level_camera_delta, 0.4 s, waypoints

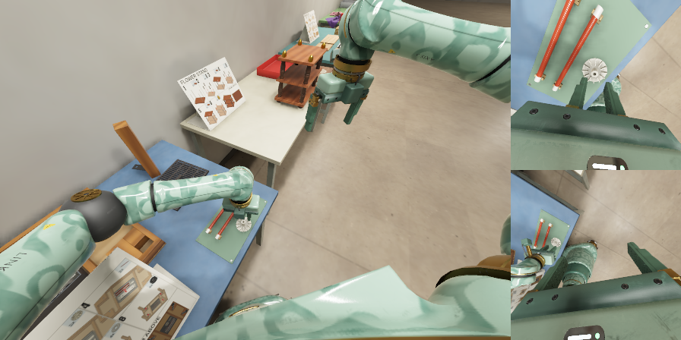R 199 270 396, 0 100 0, 97 0 26, 110. L -43 577 267, 0 100 1, 99 0 -11, 31. Base. Head -15 50. Camera 661, 0 77 64, 100 0 0

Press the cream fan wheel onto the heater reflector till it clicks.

R500500500 L500509499 B500500500
